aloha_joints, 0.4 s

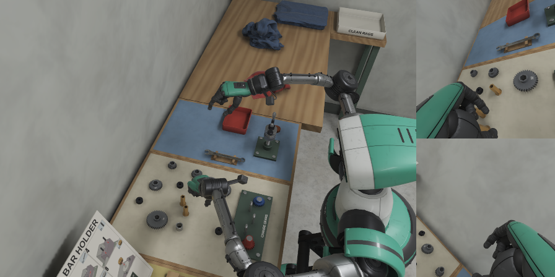R joints 136 78 -103 119 78 -49 33, 543 -239 294, 45 14 -88, 84 27 47, 29, tips 15 16 124, 15 77 126, 6 43 75, -10 40 66, -22 39 59. L joints 114 37 -104 102 94 -47 11, 519 5 97, 1 0 -100, -58 81 0, 15, tips 15 -26 125, 15 -68 126, 6 -43 75, -10 -40 67, -21 -39 59. Torso joints 227. Base. Camera 344 766 1142, 16 -70 -70, -96 -26 4
[1.985, 0.651, -1.810, 1.781, 1.641, -0.816, 0.200, 0.16, 0.015, -0.026, 0.125, 0.015, -0.068, 0.126, 0.006, -0.043, 0.075, -0.010, -0.040, 0.067, -0.021, -0.039, 0.059, 2.371, 1.358, -1.797, 2.075, 1.357, -0.850, 0.573, 0.30, 0.015, 0.016, 0.124, 0.015, 0.077, 0.126, 0.006, 0.043, 0.075, -0.010, 0.040, 0.066, -0.022, 0.039, 0.059, 0.227, 0.000, 0.000, 0.000]

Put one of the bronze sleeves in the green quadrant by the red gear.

[1.951, 0.617, -1.832, 1.660, 1.687, -0.784, 0.096, 0.16, 0.015, -0.025, 0.125, 0.015, -0.068, 0.126, 0.006, -0.044, 0.075, -0.010, -0.040, 0.067, -0.021, -0.039, 0.060, 2.377, 1.359, -1.792, 2.075, 1.363, -0.857, 0.571, 0.31, 0.015, 0.016, 0.124, 0.015, 0.077, 0.126, 0.006, 0.043, 0.075, -0.010, 0.040, 0.066, -0.021, 0.039, 0.059, 0.225, 0.000, 0.000, 0.000]
